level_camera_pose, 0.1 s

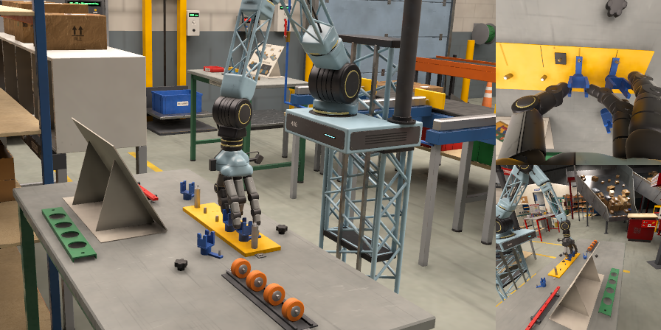R -32 571 1635, 0 100 -1, 49 -1 -87, 30, tips 0 -28 175, 30 96 176, 0 26 177, -30 95 176. Base. Camera 645, 1 26 97, 100 -3 0
R492643659500600499549499413030t500500500i500500500m500500500r500500500 B500500500

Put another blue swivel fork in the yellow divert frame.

R492643659500600499549499413016t500507498m500489497
